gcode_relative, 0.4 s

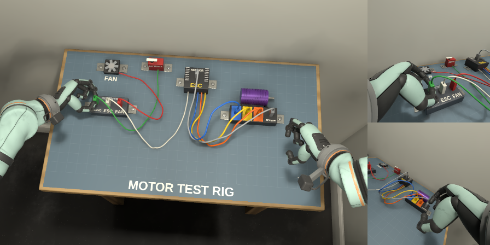R 568 -198 159, 4 40 -92, 100 4 6, 16, tips 14 19 91, 14 59 92, 5 36 62. L 705 244 45, 0 -73 -68, -100 1 -2, 5, tips 15 -25 91, 15 -48 92, 6 -37 53. Base. Camera 343 9 979, 31 1 -95, 3 -100 -1

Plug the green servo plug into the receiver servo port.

T1 G91 G1 X0.0 Y0.0 Z0.0 A0.0 B0.0 C0.0 S16.6
T2 G91 G1 X0.6 Y0.3 Z-5.4 A0.0 B0.0 C0.0 S0.0
